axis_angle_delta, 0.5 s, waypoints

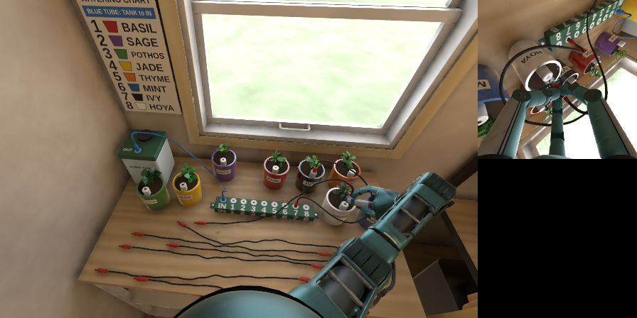R 544 -313 174, 56 48 -67, 48 48 74, 1, tips 0 -4 146, 11 6 151, -9 5 151. Base. Head 6 48. Camera 108 8 818, 66 7 -75, 11 -99 0

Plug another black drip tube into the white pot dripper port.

position: -0.2 0.0 -0.9; rotation: 0.45 -0.89 -0.05 1.0; gripper: 2.7; thumb: 0.0 0.2 -0.1; index: -3.7 -2.1 -3.5; middle: 3.7 -2.1 -3.5
